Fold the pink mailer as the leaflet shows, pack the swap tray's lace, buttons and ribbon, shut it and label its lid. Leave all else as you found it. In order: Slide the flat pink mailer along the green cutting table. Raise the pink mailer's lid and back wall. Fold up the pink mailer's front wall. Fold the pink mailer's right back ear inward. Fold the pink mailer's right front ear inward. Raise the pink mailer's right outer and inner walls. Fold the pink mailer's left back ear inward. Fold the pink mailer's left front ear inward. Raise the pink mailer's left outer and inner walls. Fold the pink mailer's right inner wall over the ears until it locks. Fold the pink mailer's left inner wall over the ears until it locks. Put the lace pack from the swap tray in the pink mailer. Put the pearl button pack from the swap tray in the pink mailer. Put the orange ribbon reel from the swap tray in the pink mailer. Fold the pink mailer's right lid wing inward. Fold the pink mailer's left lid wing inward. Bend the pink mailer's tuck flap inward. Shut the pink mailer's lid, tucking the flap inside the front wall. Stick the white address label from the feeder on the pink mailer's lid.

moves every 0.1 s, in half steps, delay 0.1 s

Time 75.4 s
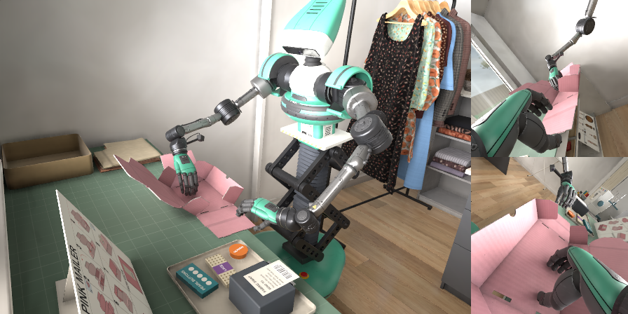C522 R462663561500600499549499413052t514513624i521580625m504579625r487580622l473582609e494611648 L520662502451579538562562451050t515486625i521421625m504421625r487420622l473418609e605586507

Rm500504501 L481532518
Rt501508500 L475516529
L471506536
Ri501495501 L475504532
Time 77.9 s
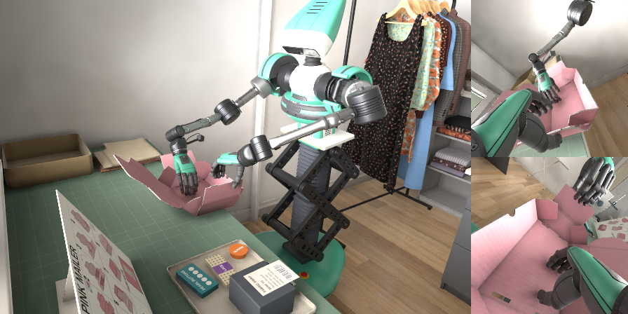C522 R462663561500600499549499413048t515516625i521578625m504580625r487580622l473582609e494611648 L499634527485598515569521431050t515486625i521421625m504421625r487420622l473418609e595559507

Rt501502500 L451492545489506488500
Ri499499500m500499501 L452494546489506488500
L452498546492504493500
Rt501502500 L454506547
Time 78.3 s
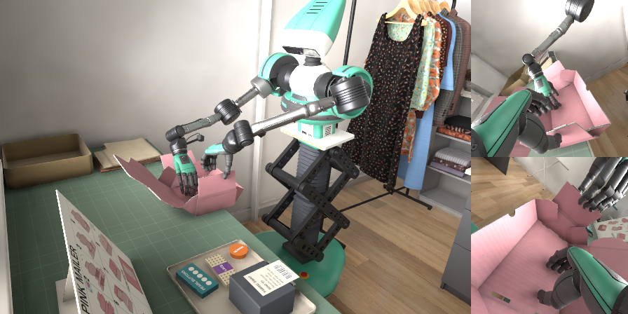C522 R462663561500600498549499413048t515516625i521578626m504580626r487580622l473582609e494610648 L491632535492599509567512427049t515485624i521421625m504421625r487420622l473418609e585555511

Rt501501500i499500500 L458518545t499498500
Ri500501500 L462524541
L475520523
Rm501500500 L492508501
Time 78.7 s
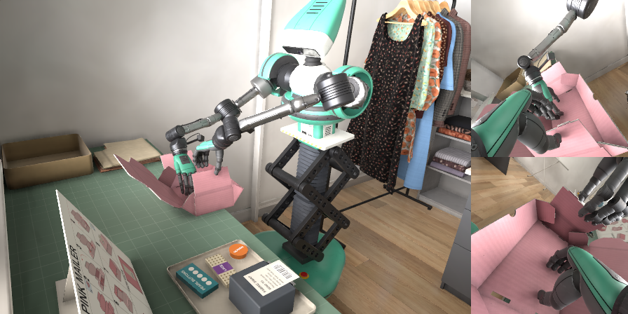C522 R462663561500600498549499413048t515515624i521578625m504580625r487580622l473582609e494610648 L483635545493599507567510426049t515485624i521421625m504421625r487420622l473418609e575555515

Rt501501500 L518494470
Rt501500500i500501500 L539484446
Ri500501500 L552486431505498504500t500500501
Rm500498500 L557494428509496508500
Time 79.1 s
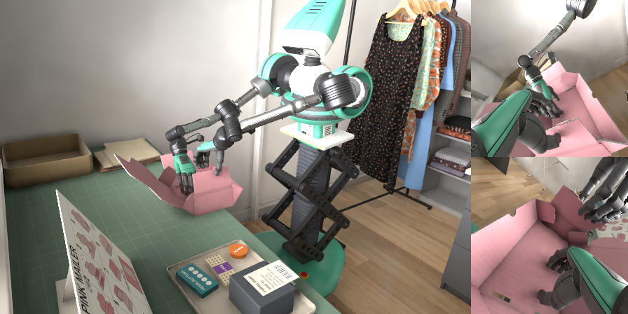C522 R462663561500600498549499413049t515516624i521578625m504580625r487580622l473582609e494610648 L488633539492599507567511426049t514485624i521421625m504421625r487420622l473418609e584555511

Rt501499501i499502501m500498501 L559498429512492510500
L558494431515492510500t501500500
L552478434513494509500
Ri500503500 L545464439511496509500
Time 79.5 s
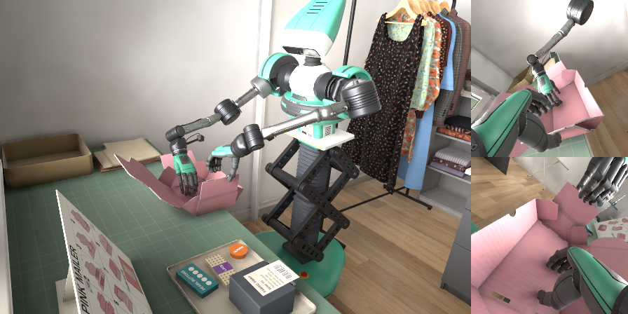C522 R462663561500600498549499413048t515515624i521578625m504580625r487580622l473582609e494610648 L500631525484598515569522431049t515485625i521421625m504421625r487420622l473418609e601559506

Rt501498500 L525468459
Ri500504500 Lt500501500
hold
hold
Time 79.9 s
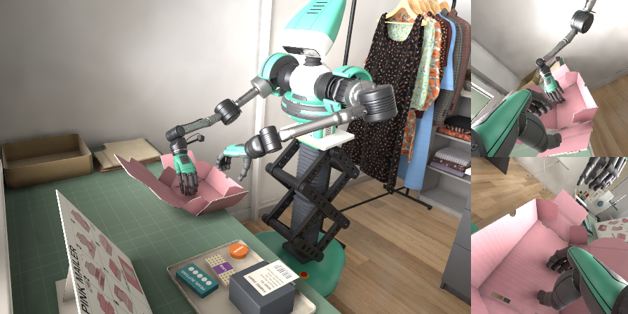C522 R462663561500600498549499413049t515515624i521578625m504579625r487580622l473582609e495610648 L505625519480596518569527433049t515485625i521421625m504421625r487420622l473418609e606560505

Ri500505501
Rt501498501
L494504498
Ri500506501 L477508496492508501500
Rt501497501 L454514495482518500500
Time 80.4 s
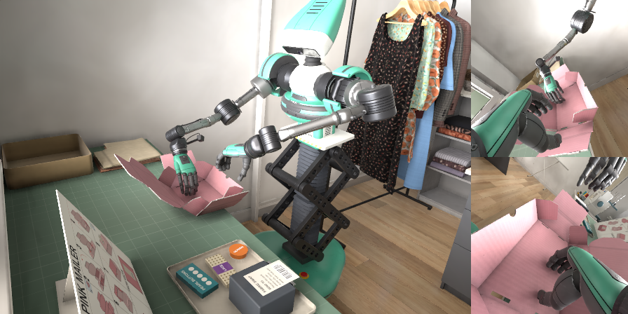C522 R462663561500600498549499413049t515515624i521578625m504580625r487580622l473582609e494610648 L505625519481596518569526433050t515486625i521421625m504421625r487420622l473418609e606560505

L440518496475526502500
L437522496473526500500
Rt502496500i500507500m500498500 L440520493472526502500
L440520493473526503500
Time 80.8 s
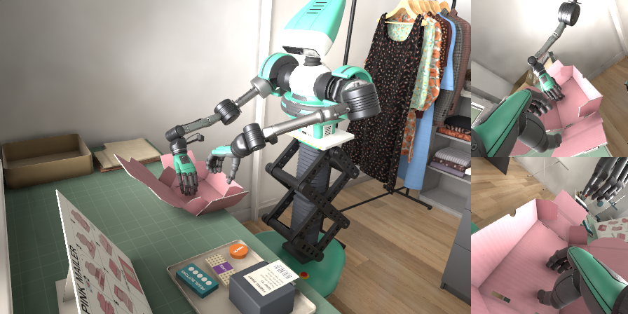C522 R462663561500600499549499413048t515516625i521578626m504580626r487580622l473582609e494610648 L496628518481598506558516420050t515486625i521421625m504421625r487420622l473418609e593559507

Rt501495500 L441520494473526503500
L441522494475526502500
L447532494477522502500
Ri500508500 L454548495483516501500
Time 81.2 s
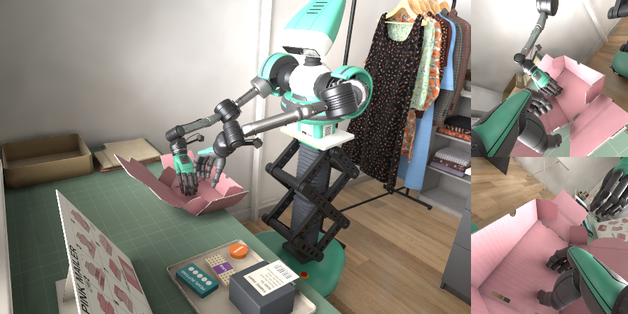C522 R462663561500600498549499413049t515515624i521578625m504580625r487580622l473582609e494610648 L483632516479597491540500408050t515486625i521421625m504421625r487420622l473418609e575562514

Rt501495500 L466562494
L473570495
Rt501494501 L480568493
Ri500507501m499498501 L484560494
